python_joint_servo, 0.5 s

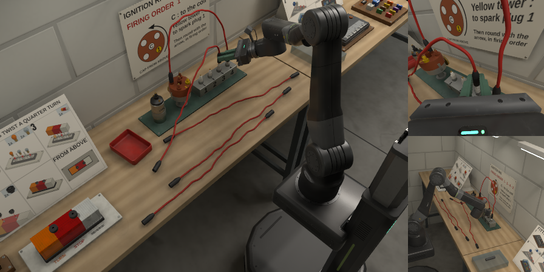R joints 25 32 84 81 54 -107, 644 -88 129, 76 53 -38, 57 -82 0, 15. Torso joints 385. Base. Camera -219 813 1118, 47 -43 -77, -70 -72 -3
arm.servo_j([0.437, 0.564, 1.463, 1.407, 0.944, -1.868])
arm.gripper.move(0.015)
torso.move(0.385)
base.move(0.000, 0.000, 0.000)

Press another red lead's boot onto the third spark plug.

arm.servo_j([0.442, 0.613, 1.482, 1.454, 0.940, -1.952])
arm.gripper.move(0.000)
